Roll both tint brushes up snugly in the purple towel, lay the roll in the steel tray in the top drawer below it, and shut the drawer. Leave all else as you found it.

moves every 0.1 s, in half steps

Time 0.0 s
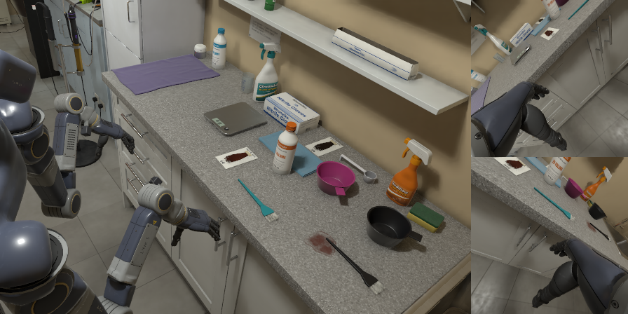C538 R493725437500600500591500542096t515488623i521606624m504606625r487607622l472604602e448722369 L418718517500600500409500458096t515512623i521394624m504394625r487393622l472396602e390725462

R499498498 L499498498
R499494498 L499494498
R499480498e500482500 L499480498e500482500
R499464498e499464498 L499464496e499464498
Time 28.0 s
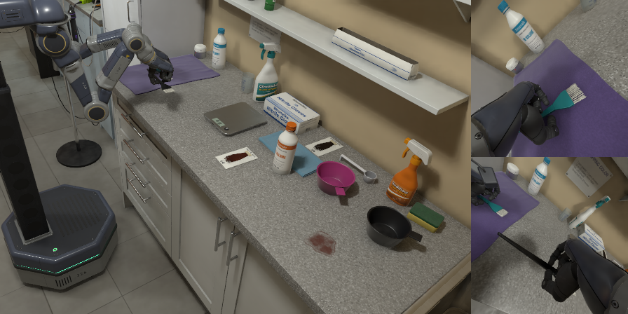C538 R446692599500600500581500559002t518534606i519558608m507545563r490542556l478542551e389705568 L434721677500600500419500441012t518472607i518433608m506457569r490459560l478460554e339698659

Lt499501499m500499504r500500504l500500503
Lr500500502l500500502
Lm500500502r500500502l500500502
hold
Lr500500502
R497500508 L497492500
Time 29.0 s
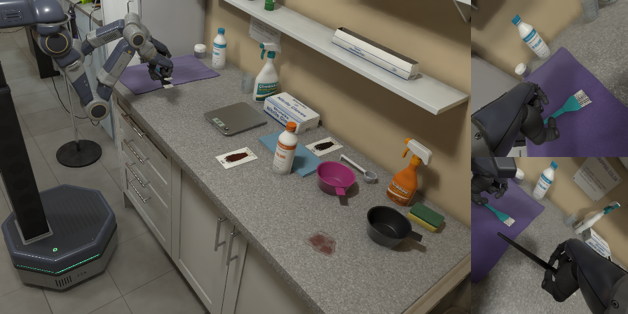C538 R444695615499600500581501559002t518534606i519558608m507545563r490542556l478542551e388705571 L432708678501600500419501441019t517477607i517429608m506457574r490459566l478460559e342696661

R479516606 L421464517497500498500t500503500
R480514605 L406476520498500496500
R480514605 L400482521498500496500
R480516605 L400484521
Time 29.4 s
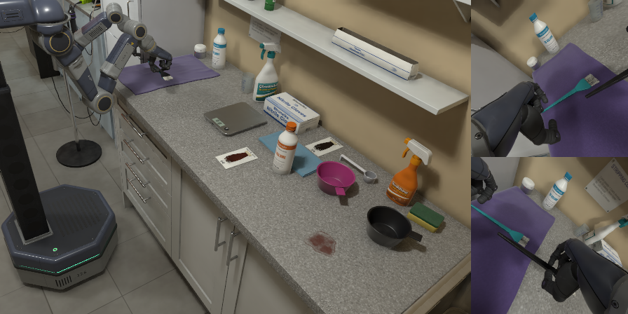C538 R441698636500600499581501559002t518534606i519558608m507545563r490542556l478542551e389702578 L415702681503600499419502441023t517480607i517426608m506457574r490459566l478460559e331702659

R482518606 L400486521498500499500
R482518606 L400484521498498499500
R481524600 L401484520497500498500
R483534594 L401484520498500496500
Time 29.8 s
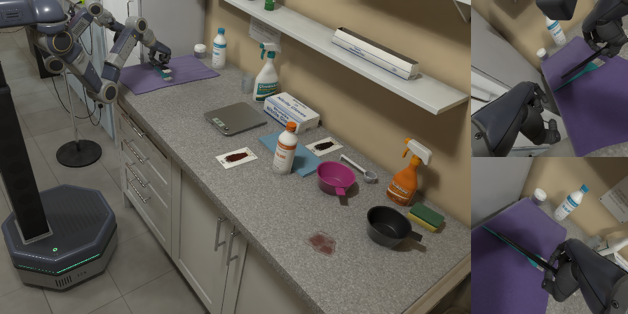C538 R436703662500600499581501559002t518534606i519558608m507545563r490542556l478542551e391697588 L391698687506600497419504441023t517480607i517426608m506457574r490459566l478460559e319706655

R485546581 L400484521
R490554562 L400482521498500499500
R494556535t501504498i501493496r500501500 L401482520497500498500
R499550512t501503499i501495497 L410484518497500498500
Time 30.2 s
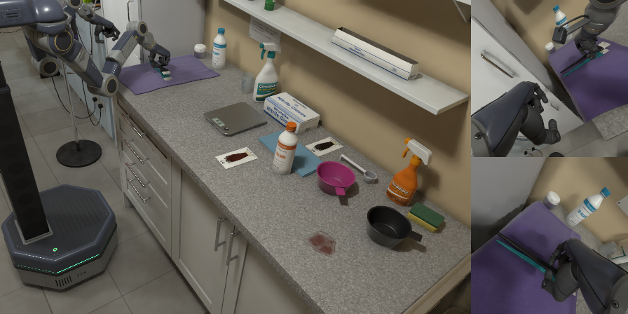C538 R434715677500600499581501559002t518534606i519558608m507545563r490542556l478542551e390695593 L369694691509599496420505441023t517480607i517426608m506457574r490459566l478460559e311708651

R501530498t500501500i500498499r500500499 L446490510
Rt499499500i500501500r500499500 L482496501
Rt500498500i500503500
Rt500496501i500504500
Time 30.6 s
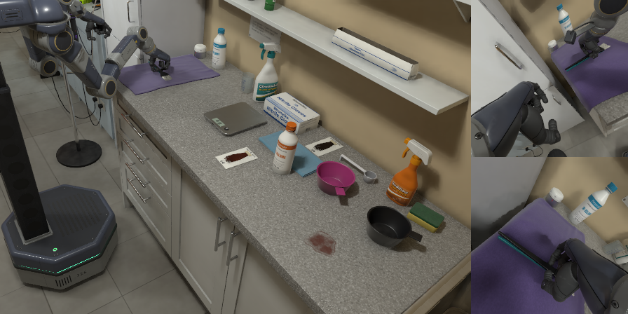C538 R434719677500600500581500559004t518532607i519559608m507545563r490542556l478542551e389696592 L362693693510599495420505441023t517480607i517426608m506457574r490459566l478460559e310708650

Rt500495500i500505500
Rt499495500i499507500m500499505r500500503l500500503
Rm500498507r500499504l500499503
Rm500499508r500499507l501498506
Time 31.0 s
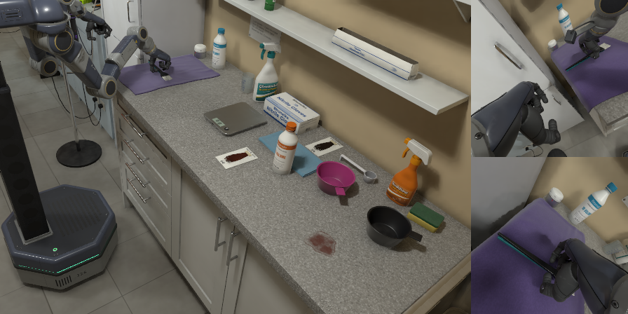C538 R434719677500600500581500559013t517527607i518566608m507543567r490542559l478541553e389696592 L362693693509599495420505441023t517480607i517426608m506457574r490459566l478460559e311708650

Rm500500506l500499503
Rm500501504r500499504l500500503
Rr500500502l500500502
R498498499r500500502
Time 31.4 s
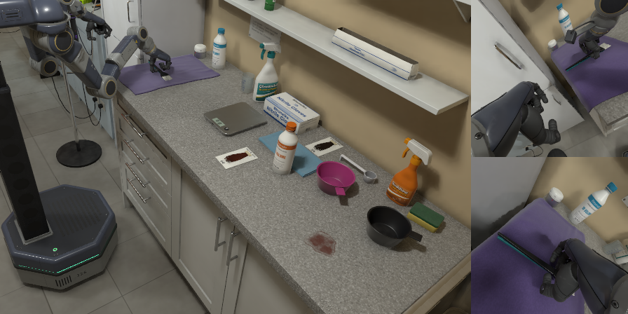C538 R434719677500600500581500559014t517526607i518567608m507544573r490541565l478540558e389696592 L362693693509599495420505441023t517480607i517426608m506457574r490459566l478460559e311708650

Rm500500501
Rl500500501
R498492496r500500501
R497462488
R492432474503500500500l501499501
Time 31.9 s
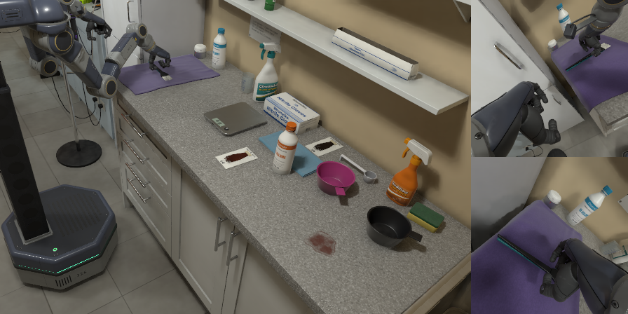C538 R433713675500600500581500559014t517526607i518567608m506544574r490541566l478540559e390696592 L362693693509599495420505441023t517480607i517426608m506457574r490459566l478460559e311708650

R479436445506500499500
R468458415507498500500
R465470402507498500500
R464472400506500502500
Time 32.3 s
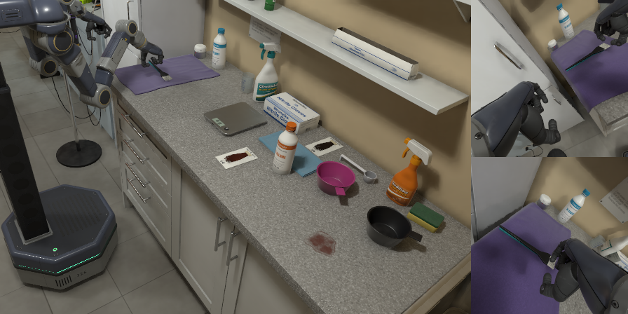C538 R427704658500600506580496559014t517526607i518567608m506544574r490541566l479539560e386701583 L362693693509599495420505441023t517480607i517426608m506457574r490459566l478460559e311708650

R464474400506500502500
R467476406506498502500
R478484442
R491496479
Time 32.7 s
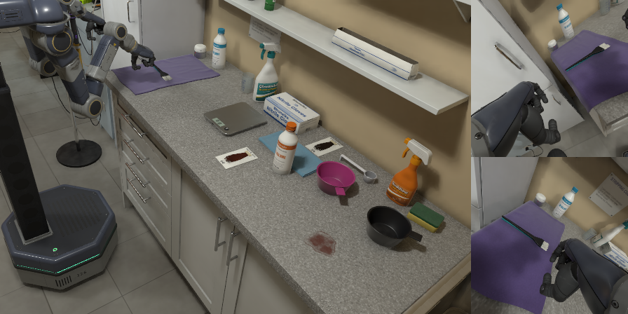C538 R421699643500599510580494560014t517526607i518567608m506544574r490541566l479539560e380706573 L362693693509599495420505441023t517480607i517426608m506457574r490459566l478460559e311708650

hold
R500500500500500500500
hold
hold
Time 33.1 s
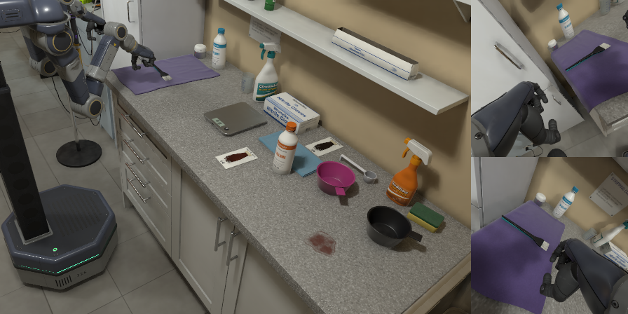C538 R421699643500599510580494560014t517526607i518567608m506544574r490541566l479539560e380706572 L363693693509599495420505441023t517480607i517426608m506457574r490459566l478460559e311708651

hold
hold
Lt500500501i500499502
Lt500505508i500493510m499499511r500500503l501501501
Lt502516515i501481516m498486534r499501523l502504513
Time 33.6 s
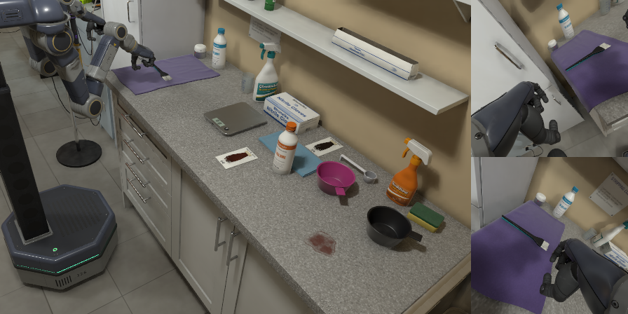C538 R421699643500599510580494560014t517526607i518567608m506544574r490541566l479539560e380706572 L362693693509599495420505441028t517482611i516422615m506457581r490460568l479461560e311708650

Lt501526516i502474514m498463547r496473551l499491538
Lt498527508i504480506m498443538r496448552l494460547
Li504491501m500456518r498439531l491434529
Li503495499m500474502r500457506l492445507
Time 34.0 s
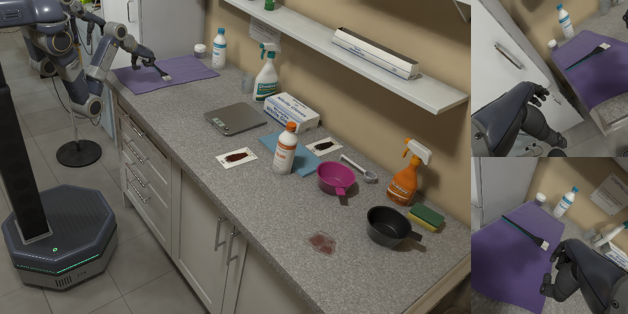C538 R421699643500599510580494560014t517526607i518567608m506544574r490541566l479539560e380706572 L362693693509599495420505441092t516510624i520398625m504406626r486415624l474427609e311708650

Lm500488499r501480498l499474496
Lr501491498l501492496
Lm500495500l501496497
hold
